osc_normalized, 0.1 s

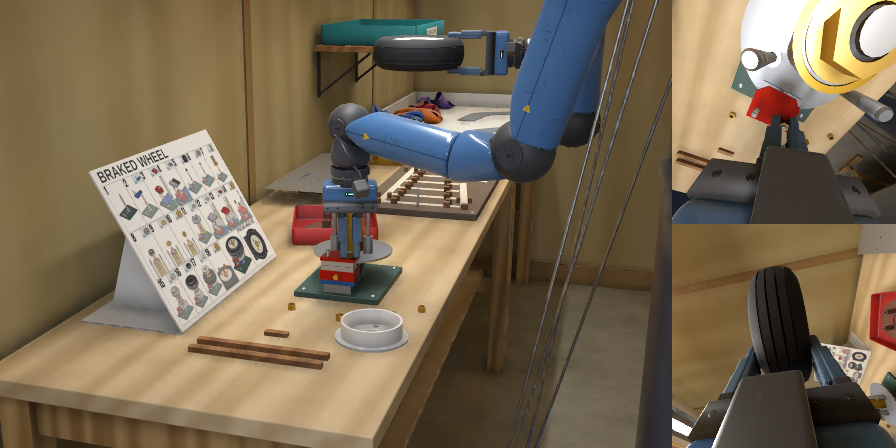R 335 -493 401, 100 5 0, 0 0 -100, 68. L 464 42 96, 0 0 -100, -98 -22 0, 12. Camera 179 1456 556, 21 -94 -28, -98 -21 -1

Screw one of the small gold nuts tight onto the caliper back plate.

[0.000, 0.000, 0.000, 0.000, 0.000, 0.000, -0.23, 0.000, 0.000, 0.000, -0.001, 0.002, -0.309, 1.00]
